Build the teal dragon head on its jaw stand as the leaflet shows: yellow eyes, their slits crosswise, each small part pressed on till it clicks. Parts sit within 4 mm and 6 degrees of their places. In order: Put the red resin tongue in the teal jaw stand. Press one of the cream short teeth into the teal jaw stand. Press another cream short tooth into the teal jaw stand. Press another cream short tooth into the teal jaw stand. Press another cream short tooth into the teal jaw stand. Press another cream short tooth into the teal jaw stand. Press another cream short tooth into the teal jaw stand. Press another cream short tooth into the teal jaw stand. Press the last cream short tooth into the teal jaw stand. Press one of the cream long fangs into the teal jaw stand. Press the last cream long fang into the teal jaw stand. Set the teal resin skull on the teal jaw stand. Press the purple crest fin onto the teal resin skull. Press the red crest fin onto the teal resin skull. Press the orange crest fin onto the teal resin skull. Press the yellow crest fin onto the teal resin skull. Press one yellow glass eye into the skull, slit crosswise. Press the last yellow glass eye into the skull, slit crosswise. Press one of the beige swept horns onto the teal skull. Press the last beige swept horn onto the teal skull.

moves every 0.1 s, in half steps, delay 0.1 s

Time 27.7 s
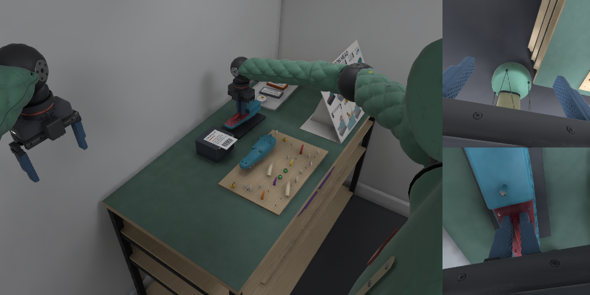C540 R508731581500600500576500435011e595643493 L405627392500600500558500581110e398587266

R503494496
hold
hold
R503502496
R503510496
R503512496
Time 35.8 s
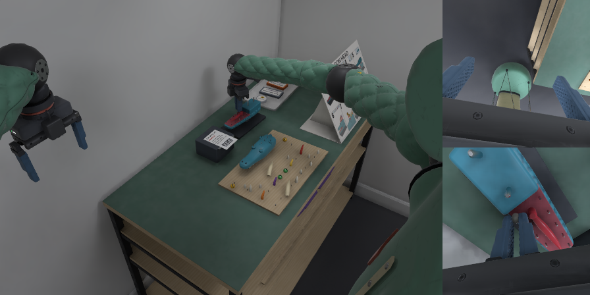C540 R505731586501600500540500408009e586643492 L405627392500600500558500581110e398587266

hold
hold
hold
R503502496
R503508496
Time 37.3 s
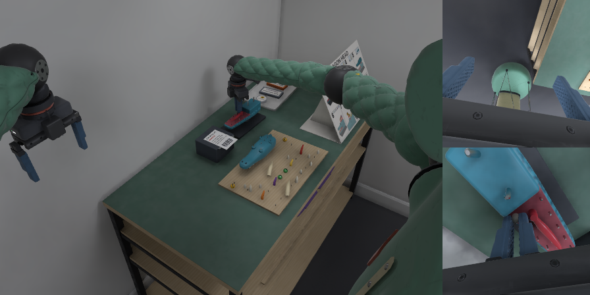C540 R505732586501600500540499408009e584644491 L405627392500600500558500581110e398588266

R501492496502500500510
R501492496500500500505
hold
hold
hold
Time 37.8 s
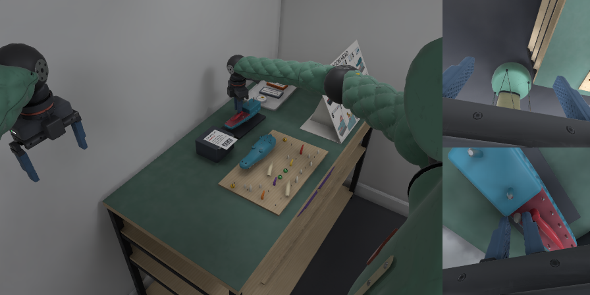C540 R505732587501600500540499408014e585644491 L405627392500600500558500581110e398587266

hold
R503482492502498500500
R508456487502496500500
R523442469500492500500e535476510
R544444440498482500500
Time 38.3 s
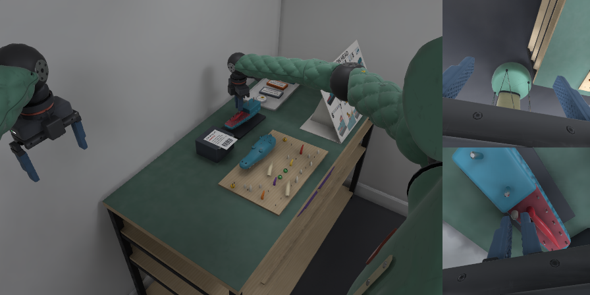C540 R507725584501600501543500410014e594640493 L405627393500600500558500581110e398587266

R557460422498474500500
R560476416498470502500
R560488414498466502500
R560496416498466500500e580482492
R560500416498466500500
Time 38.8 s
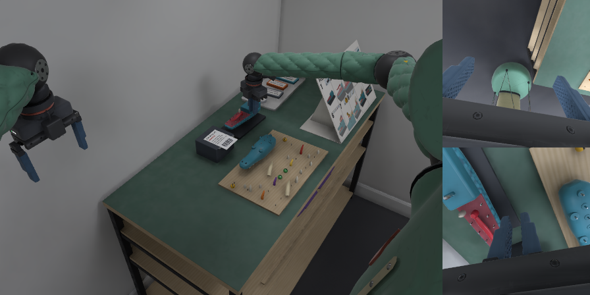C540 R521720564500600501565500424014e621635493 L405627392500600500558500581110e398587266

R557502418498464500500
R560506416498464500500
R560510416498464500500
R559518418498464502500
R559524418498466502500
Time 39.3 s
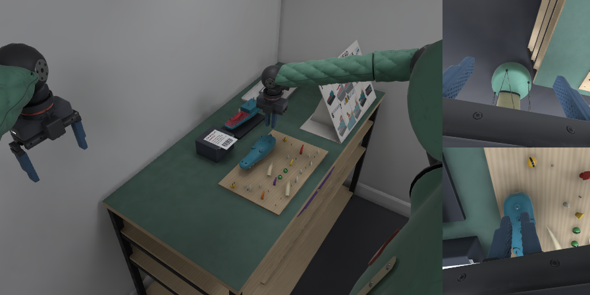C540 R539723540500600501588500453014e649627488 L405627392500600500558500581110e398588266

R559532420500468500500
R554540424500472500500
R542544438498478500500
R529542460498486500500
R513530480500492500500
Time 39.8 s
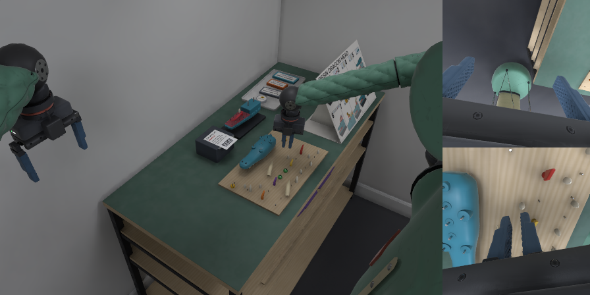C540 R551734522500600500597500474014e660625483 L405627392500600500558500581110e398588266

R506512491
hold
hold
hold
R502516498500500500505
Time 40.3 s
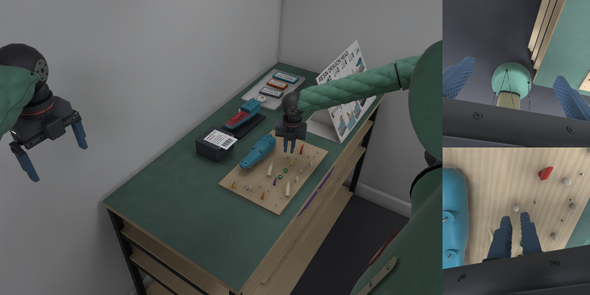C540 R552736522500600500597500476014e660625483 L405627392500600500558500581110e398588266

R502538498
R500542498e468522511
R500532500
R500514498
R503502496
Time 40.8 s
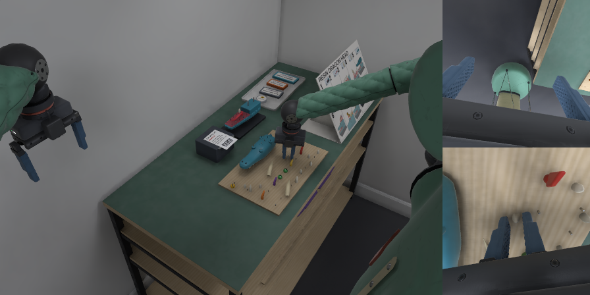C540 R552746522500600500597500476019e657628484 L405627392500600500558500581110e398588266

hold
hold
hold
hold
R500498498
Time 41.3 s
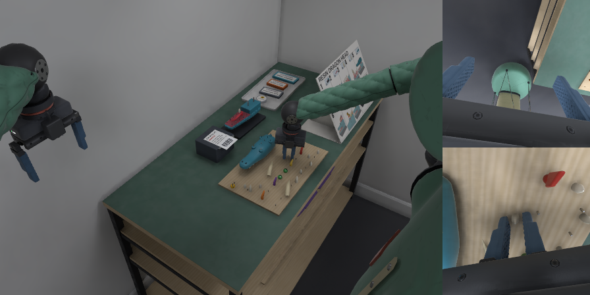C540 R552746522500600500597500476019e657628484 L405627392500600500558500581110e398588266

R500498500
hold
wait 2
R500496498500500500481
hold
hold
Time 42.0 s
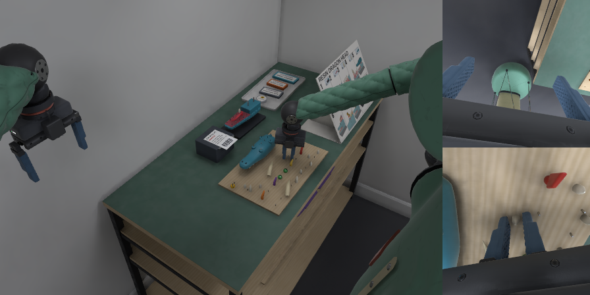C540 R552746522500600500597500476009e656628484 L405627392500600500558500581110e398588266

hold
R501484496
R500462498
R495440507
R484426522
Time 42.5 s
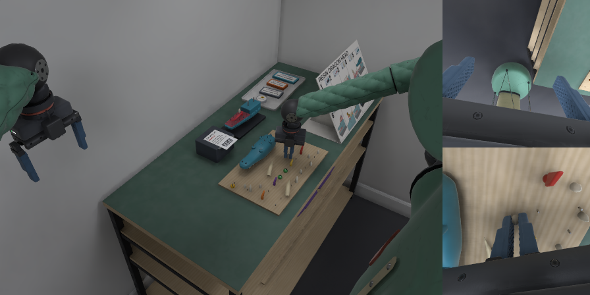C540 R552741523500600500597500476009e658625484 L405627392500600500558500581110e398588266

R471428540
R459434556
R453448566
R450456571
R450468571
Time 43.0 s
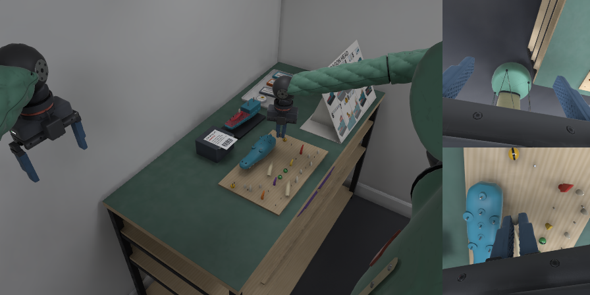C540 R542725537500600500597500476009e650627487 L405627392500600500558500581110e398588266

R448472575e417522523
R450480575
R447484579
R448494577
R447498577
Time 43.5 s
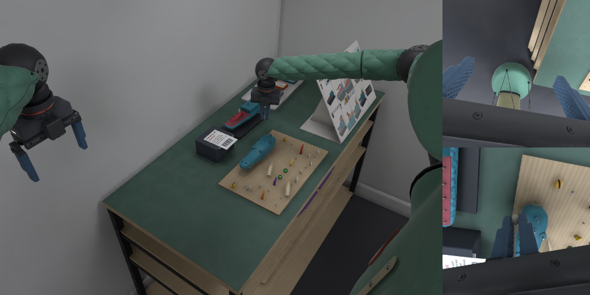C540 R528720559500600499597500476009e629633492 L405627392500600500558500581110e398588266

R448506575
R450516571
R461522557e387528500
R476526537
R489520519
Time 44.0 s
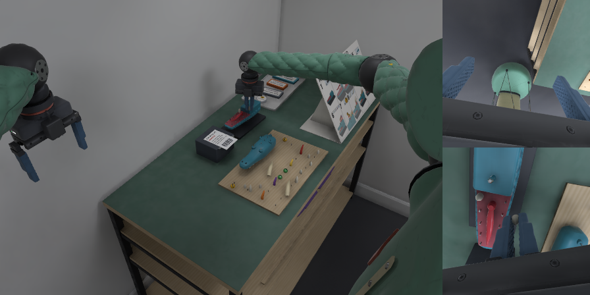C540 R515724578500600499597500476009e605639494 L405627392500600500558500581110e398588266

R499508504
hold
hold
hold
hold
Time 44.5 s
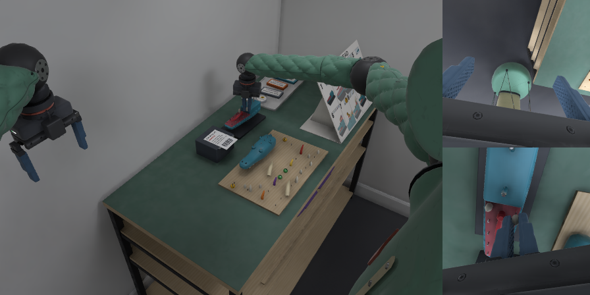C540 R514727580500600500597500476009e604639494 L405627392500600500558500581110e398587266

R499508496
R499518496502498500500
R501514496
R502506498
R502500498
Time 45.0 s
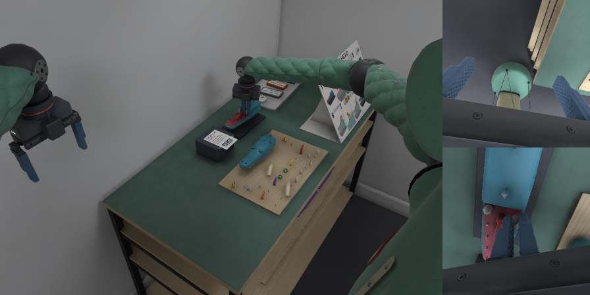C540 R513730579500600501597500477009e603641493 L405627392500600500558500581110e398588266

R501502496
R501502496
R501504496
hold
hold
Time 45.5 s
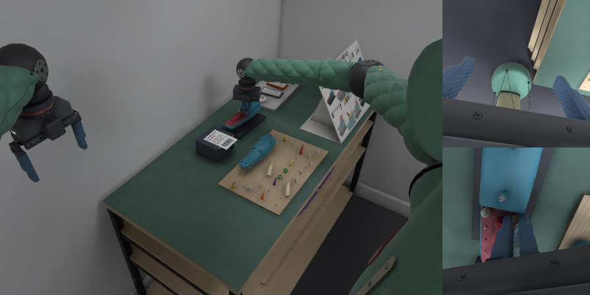C540 R514732579500600501597500477009e603642493 L405627392500600500558500581110e398588266

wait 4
R501494496
hold
R501494496
hold
hold
R501502496
R501508496
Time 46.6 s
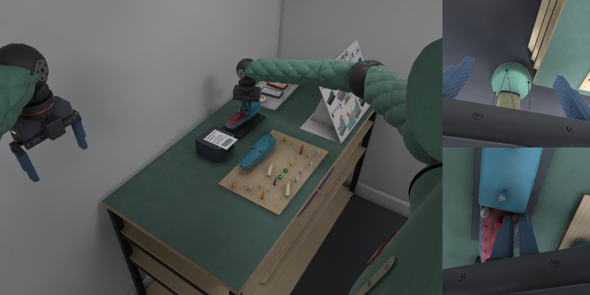C540 R514732579500600501597500477009e603642493 L405627392500600500558500581110e398588266

R501510496
R501516496
hold
hold
R501508496
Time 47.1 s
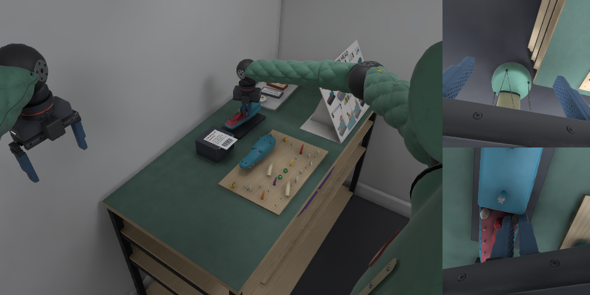C540 R514733579500600501597501477009e602643493 L405627392500600500558500581110e398588266

R501502496
R501498496
R501492496
hold
hold
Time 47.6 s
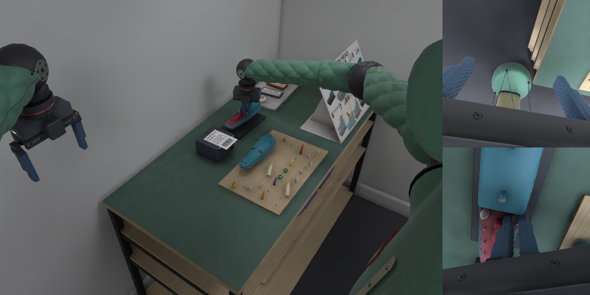C540 R514733579500600501597500477009e603642493 L405627393500600500558500581110e398588266

R499490496
hold
R499488496
hold
hold
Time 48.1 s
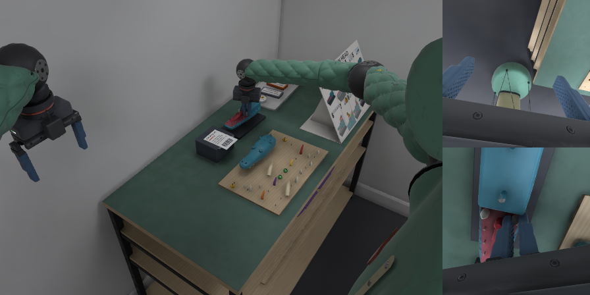C540 R514733579500600501597500477009e603642493 L405627392500600500558500581110e398588266

R501488496500500500510
R501488496500500500505
hold
hold
R503484494500502500500
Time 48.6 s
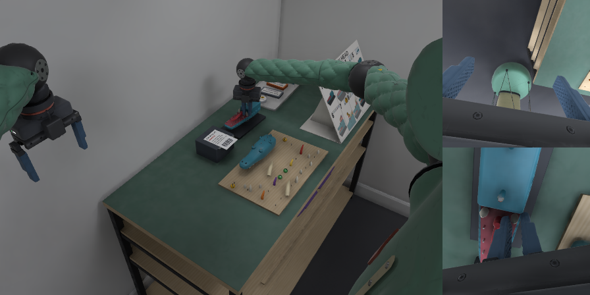C540 R514732579500600501597500477014e603642493 L405627392500600500558500581110e398588266

R508460489500506500500
R521452479500514500500e518482503
R538460465500526502500e542480503
R545474456500534502500
R545486456500536500500
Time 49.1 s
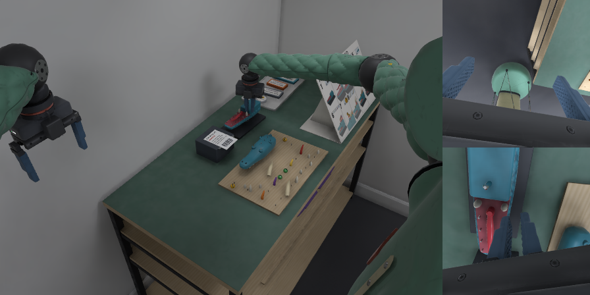C540 R519723574500600501593500463014e617636494 L405627392500600500558500581110e398588266

R541492460500536500500
R538496461498536500500
R538496461498536500500
R536496463500534500500
R536496465500534500500
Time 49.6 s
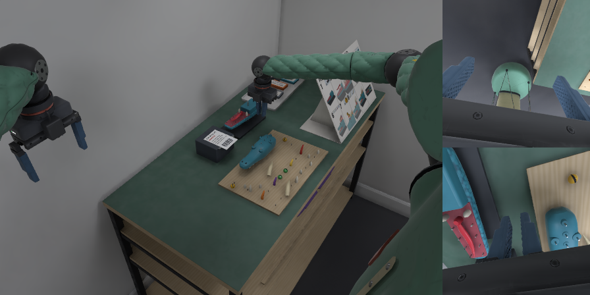C540 R530722563500600501574500433014e633633491 L405627392500600500558500581110e398588266

R536498465498536500500
R536498465498536500500
R534500467500534500500
R532500466500534502500
R534500467500536502500
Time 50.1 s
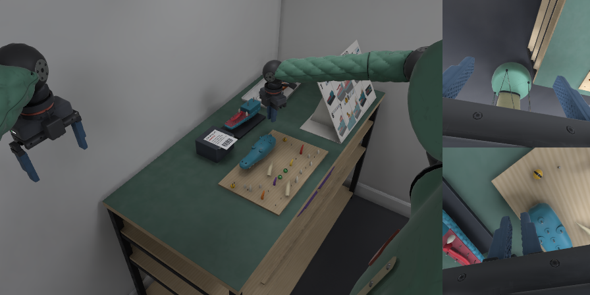C540 R540723554500600501548500412014e644630489 L405627392500600500558500581110e398588266

R534502467500536500500
R534502467500536500500
R533502469498534500500e510492498
R534504467498534500500
R531504468500536500500
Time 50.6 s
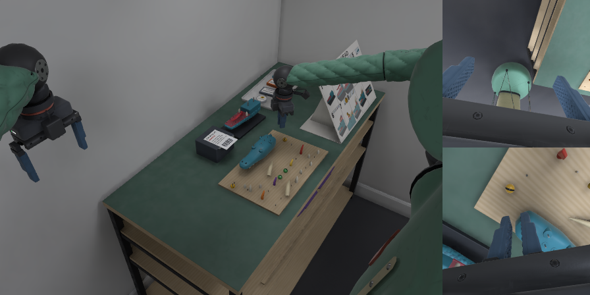C540 R549725546500600500516500401014e654625486 L405627392500600500558500581110e398588266

R533506469500536500500
R534506467500536500500
R534506465500534500500
R536508465500536500500
R536510465500536500500
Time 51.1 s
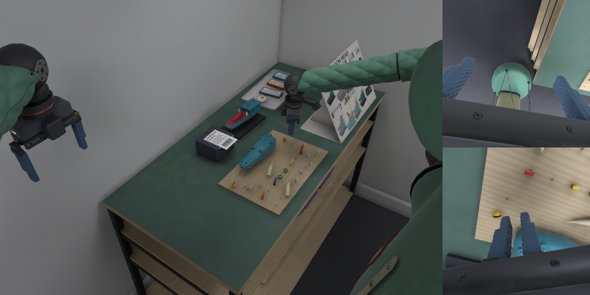C540 R558728537501600501481501402014e662622482 L405627392500600500558500581110e398588266

R534512465500534502500
R538514463500534502500
R538518461500534500500
R541524460500536500500
R536530463498532500500
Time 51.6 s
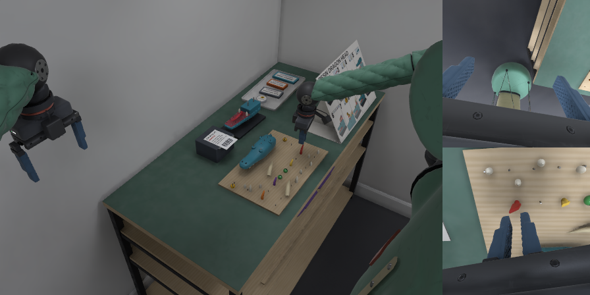C540 R568733528500600501450501414014e670617478 L405627392500600500558500581110e398588266

R529530472498524500500
R519526483500516500500
R507510493
hold
R501496496
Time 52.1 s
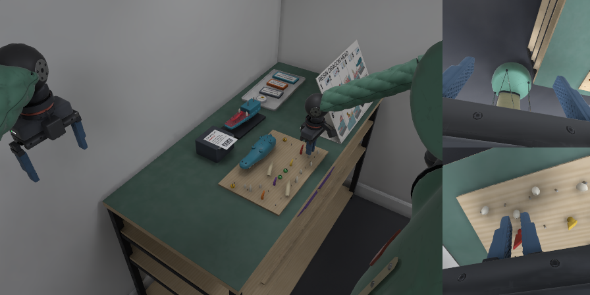C540 R573740523500600500436500423014e671617478 L405627392500600500558500581110e398588266

hold
R500504498500500500505
R500516498
R500524498
R500522498
R500514498
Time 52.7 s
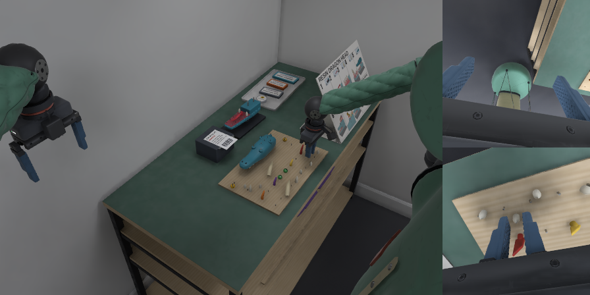C540 R573744523500600500436500423019e670619479 L405627392500600500558500581110e398588266

hold
hold
R501496496
hold
hold
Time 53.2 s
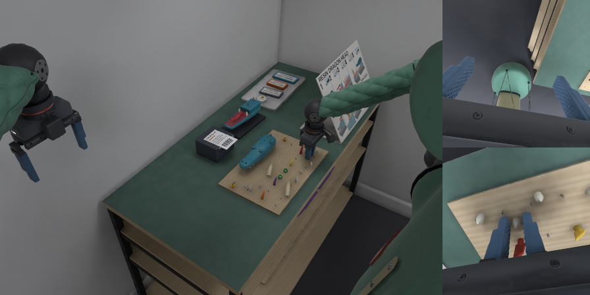C540 R573746523500600500436500423019e669619479 L405627392500600500558500581110e398588266

hold
R500498500
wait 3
R500496498500500500481
hold
hold
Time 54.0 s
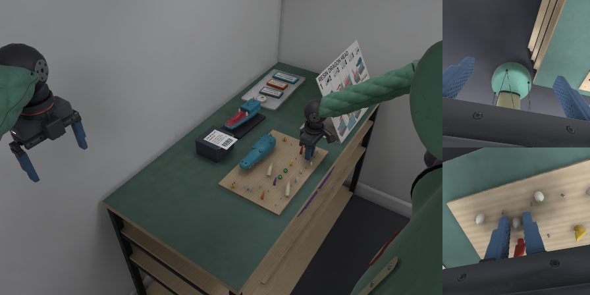C540 R573746523500600500436500423017e669620479 L405627392500600500558500581110e398588266

hold
hold
hold
R500482498
R500460498
R491440505
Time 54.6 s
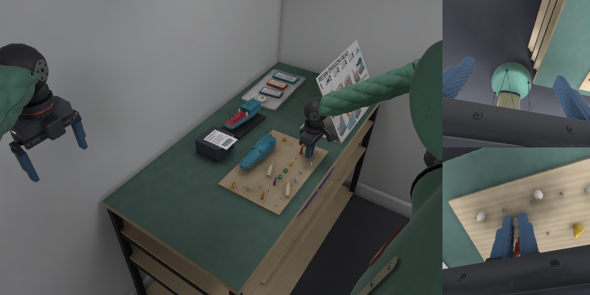C540 R573744523500600500436500423009e670619479 L405627392500600500558500581110e398588266

R477424517
R459424532
R445436544
R433448552
R430460556e435534530
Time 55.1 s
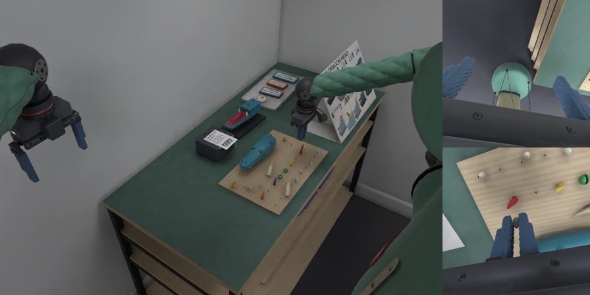C540 R561725533500600499436500423009e665620481 L405627392500600500558500581110e398588266

R429468556e424534533
R426472557
R429482556
R426486557
R426490559
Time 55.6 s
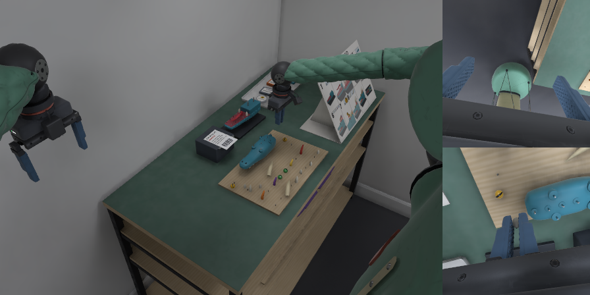C540 R542720549500600499436499423009e650626487 L405627392500600500558500581110e398588266

R426496561
R424500559
R426506557e382532516
R426510557
R431514556
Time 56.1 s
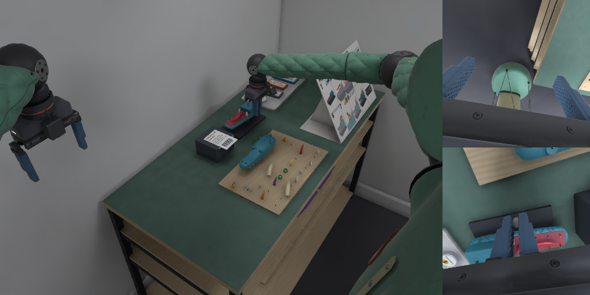C540 R521721566500600499436499423009e625635493 L405627392500600500558500581110e398588266

R442522546
R461524530
R481518515
R495506503
hold
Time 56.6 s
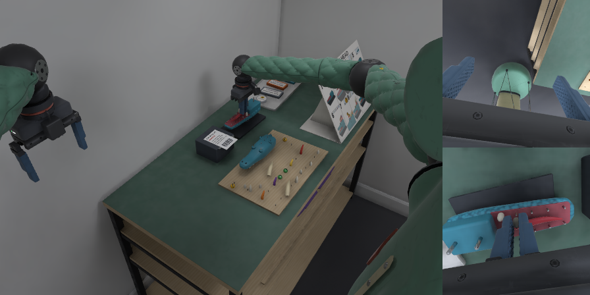C540 R510727576500600499436500423009e604641493 L405627392500600500558500581110e398587266

hold
hold
R500508498
R500518498
R501514496500500498500
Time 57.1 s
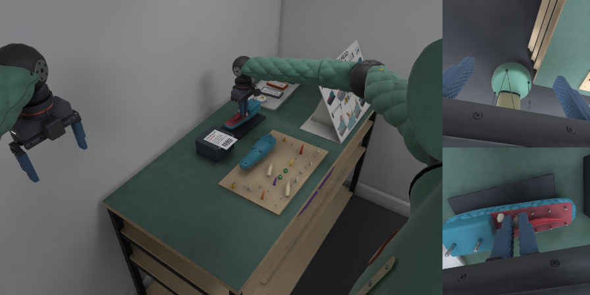C540 R510729576500600500436500423009e603642493 L405627392500600500558500581110e398587266

R501506496
R501502496
R501500496
R500502498
R500502498
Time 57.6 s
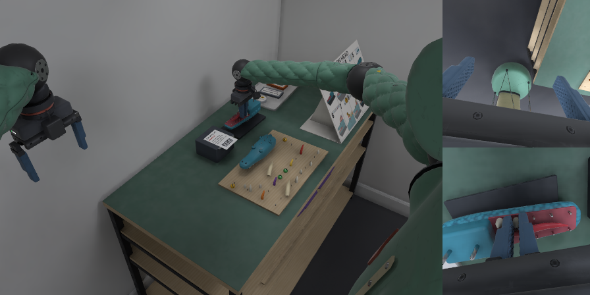C540 R510732576501600500436500423009e602644493 L405627392500600500558500581110e398587266

hold
hold
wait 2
R500502498
R500510498
R500512498
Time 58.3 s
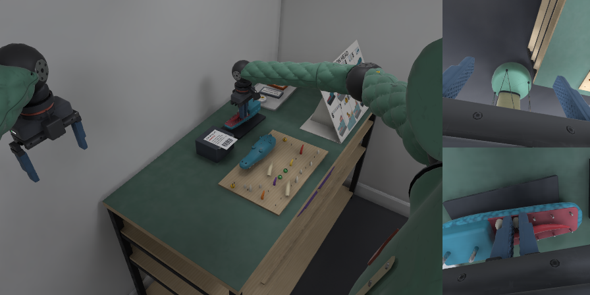C540 R510732576501600499436500423009e601644492 L405627392500600500558500581110e398587266

R500518498
hold
hold
R500510498
R500502498
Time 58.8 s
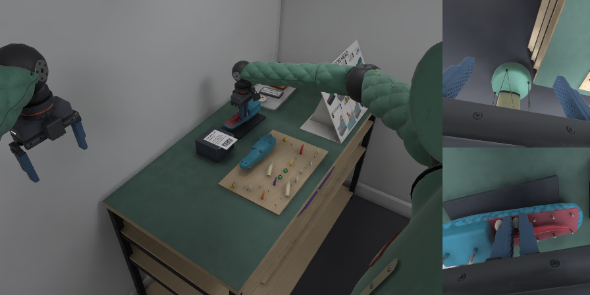C540 R510733575501600499436500423009e600645492 L405627392500600500558500581110e398588267

R500498498
R500492498e478500499
Re474500500
hold
hold
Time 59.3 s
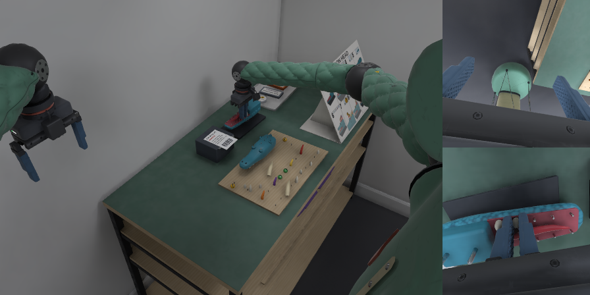C540 R510733575501600499436500423009e601643493 L405627392500600500558500581110e398588266

hold
R500492498500500502510
R500492498500500502505
hold
hold
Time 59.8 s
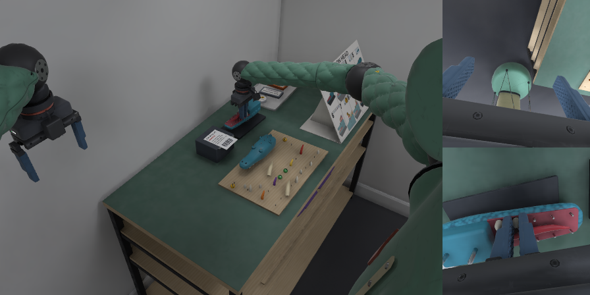C540 R510733576501600499436499423018e601643493 L405627392500600500558500581110e398587266

hold
hold
R501492496
R500470488
R500448476
R500450447
